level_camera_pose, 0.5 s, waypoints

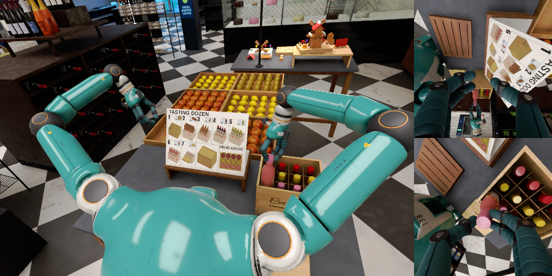R 175 568 578, -20 97 -15, 86 25 44, 18, tips 0 -17 144, 12 19 147, -12 17 147. L -290 475 778, 47 87 -15, 31 -1 95, 26, tips 0 22 146, 12 -21 147, -12 -21 147. Base. Camera 902, -7 61 79, 99 11 0
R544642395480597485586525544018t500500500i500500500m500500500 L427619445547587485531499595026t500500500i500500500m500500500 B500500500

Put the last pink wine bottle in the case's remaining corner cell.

R544668395481598489587522545003t500522489i500476489m500478491 L428619444547587485531499595026 B499500500
